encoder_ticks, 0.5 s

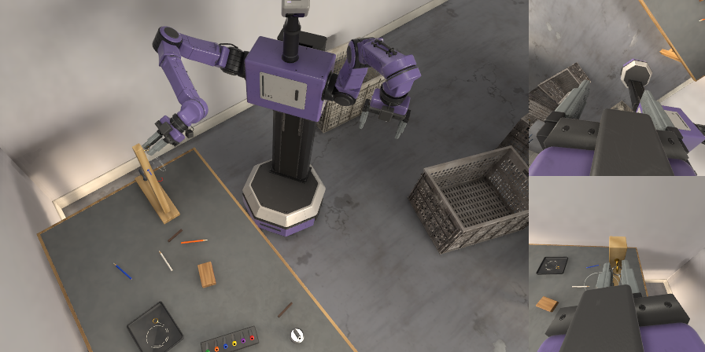R joints 141 45 49 109 -97 -96 111, 620 -321 435, 74 -54 -39, -48 -84 24, 19. L joints 165 4 -26 48 72 -158 44, 432 398 640, 0 0 -100, 0 -100 0, 94. Torso joints 787. Base. Camera 1229 349 1503, -51 -20 -84, -36 93 -1
3651,2565,2602,3287,940,952,3312,19,3924,2093,1750,2597,2867,254,2545,94,787,0,0,2048

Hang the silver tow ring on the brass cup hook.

3617,2544,2527,3361,704,855,3534,16,3922,2096,1753,2589,2878,238,2561,94,786,0,0,2048
